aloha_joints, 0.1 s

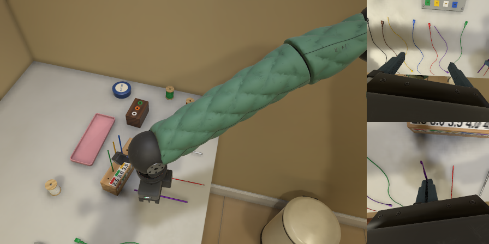R joints -38 131 29 117 114 -65 29, 668 -350 48, -5 -1 -100, 26 -97 -1, 3. L joints 103 26 -85 106 104 -97 81, 679 -40 184, 0 0 -100, 0 -100 0, 110. Torso joints 460. Camera 539 -90 753, 17 -58 -80, -93 -37 7
[1.798, 0.451, -1.477, 1.847, 1.814, -1.697, 1.422, 1.00, -0.670, 2.286, 0.511, 2.036, 1.994, -1.132, 0.508, 0.03, 0.460]

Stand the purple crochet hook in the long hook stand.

[1.797, 0.450, -1.477, 1.844, 1.813, -1.697, 1.420, 1.00, -0.600, 2.217, 0.499, 2.074, 1.900, -1.055, 0.528, 0.00, 0.460]
